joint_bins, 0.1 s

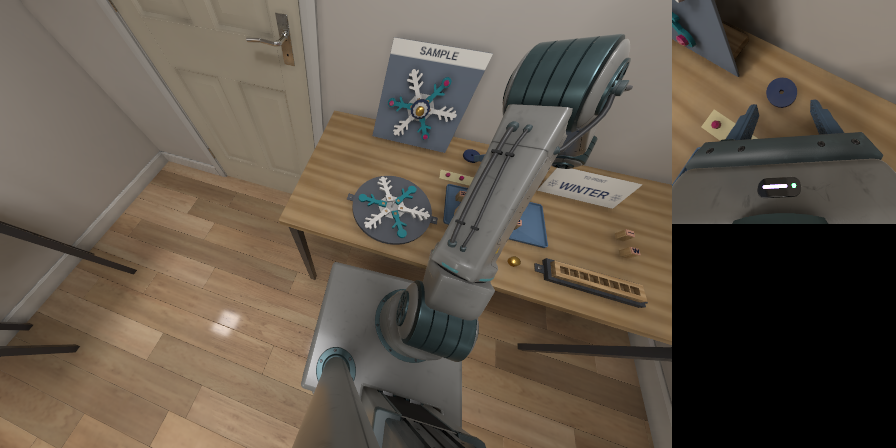R joints 4 42 -38 102 -96 -60 -121, 627 -191 854, 57 35 -74, 52 -86 0, 75. Torso joints 416. Base. Head 14 63. Camera -15 165 1407, 44 11 -89, 25 -97 0

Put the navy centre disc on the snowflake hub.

127 129 129 127 129 129 128 173 128 128 128 128 128 128
